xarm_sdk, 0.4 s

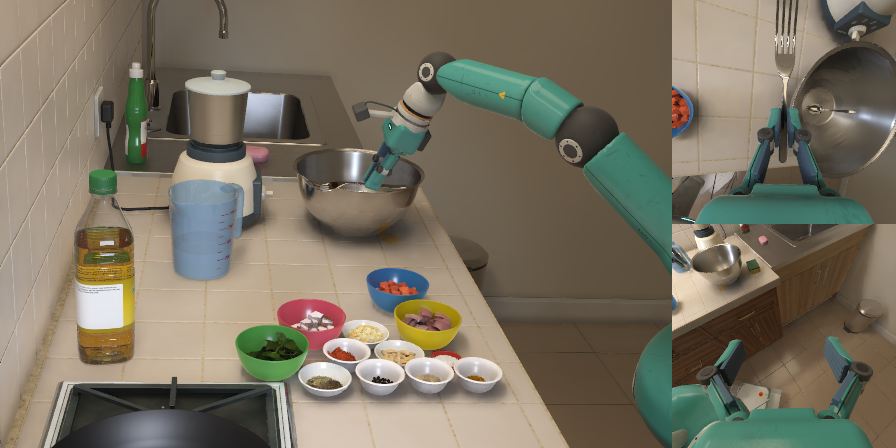R 317 -330 308, 83 19 -52, 21 -98 -3, 96. L 704 239 157, 41 9 -91, 74 -62 27, 8. Camera -176 1521 696, 55 -74 -38, -78 -62 8
right.set_servo_cartesian([317.2, -330.5, 308.1, -177.0, -58.3, 9.6])
right.set_gripper_position(850)
left.set_servo_cartesian([704.5, 239.1, 157.2, 163.4, -18.9, 55.4])
left.set_gripper_position(71)

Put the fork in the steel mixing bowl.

right.set_servo_cartesian([317.4, -330.6, 308.0, -177.0, -58.4, 9.6])
left.set_servo_cartesian([726.6, 175.3, 178.0, 152.2, -10.9, 62.2])
left.set_gripper_position(0)
